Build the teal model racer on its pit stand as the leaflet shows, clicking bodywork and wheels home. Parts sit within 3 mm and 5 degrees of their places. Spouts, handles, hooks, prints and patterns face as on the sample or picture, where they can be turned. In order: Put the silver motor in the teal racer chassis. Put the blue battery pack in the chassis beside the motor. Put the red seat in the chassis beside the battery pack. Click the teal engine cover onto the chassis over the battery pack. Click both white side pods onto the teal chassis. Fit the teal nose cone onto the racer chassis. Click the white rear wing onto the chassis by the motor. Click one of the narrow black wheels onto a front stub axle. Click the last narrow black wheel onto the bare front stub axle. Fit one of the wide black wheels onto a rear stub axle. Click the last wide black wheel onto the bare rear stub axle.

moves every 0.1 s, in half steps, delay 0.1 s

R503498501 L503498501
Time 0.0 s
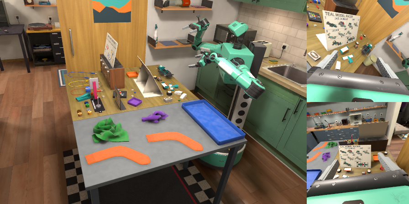C531 R589616786415528455451493587110e638672870 L592652678438542566550457575110e677653567

R497508499
R489526494
R475548489501500497500
R462568484502502495500
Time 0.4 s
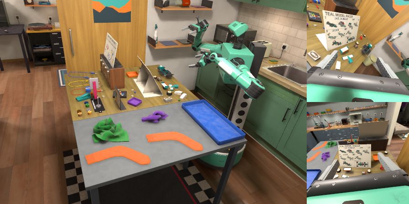C531 R587620785415528455451493587110e639674870 L593652678438542566550457575110e676653567

R454580481503502492500
R449586480503502492500
R446586479504502489500
R445586477505502487460
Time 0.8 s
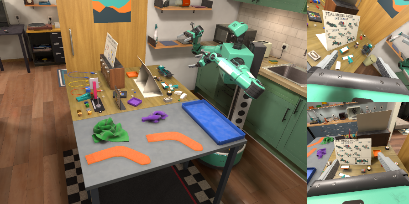C531 R576637781417534457452494588110e639683868 L592652678438542566550457575110e676654567

R443586478506504484460
R444588479506504484460
R446588479507504481467
R449588480508504479500
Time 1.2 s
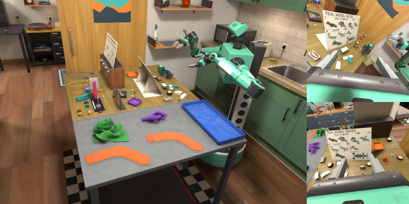C531 R562659776421548461454496589047e635693861 L592652678438542566550457575110e676653567

R450590481507506477500
R450592481507506477500
R454592481508504479500
R458592484509504481500
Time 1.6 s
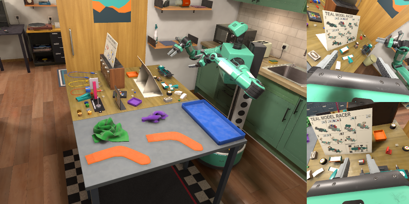C531 R550679771429562467457499590047e631697854 L592652678438542566550457575110e676653567

R460594485508504483500
R463594486506504484500
R467598486505502487500
R470600487504502489500
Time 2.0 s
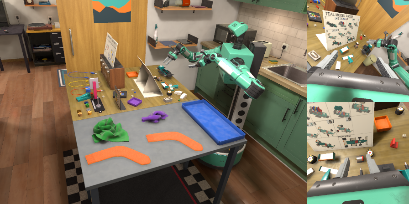C531 R543697768436571471459499591047e629701849 L592652678438542566550457575110e676653567

R473596490503502492500
R474592492501502493500
R479578492502502495500
R484558494
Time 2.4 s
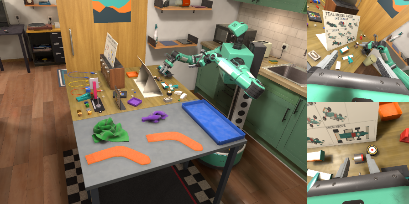C531 R536718765441576474460500592047e629708844 L592652678438542566550457575110e677653567

R492532497
R498512501500500500500
hold
hold
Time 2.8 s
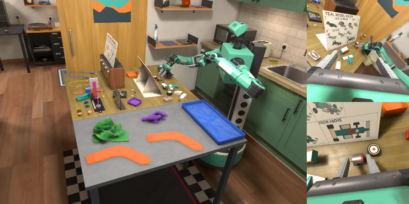C531 R534725765441577474460500592047e630711842 L592652678438542566550457575110e677653567

hold
hold
R503496501
R503494503
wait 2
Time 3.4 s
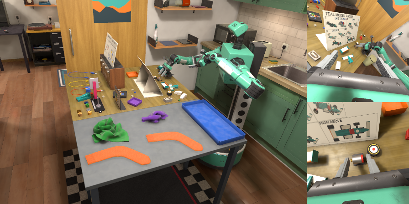C531 R535724765441577474460500592047e630711842 L592652678438542566550457575110e677653567

R503500501
R501504497
R498510496
R496514495
R495516494
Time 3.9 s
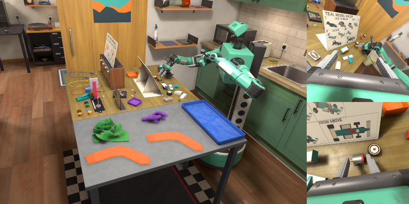C531 R534725764441577474460500592047e629711841 L592652678438542566550457575110e677653567

R494518496
R495516498
R496510500
R498506501
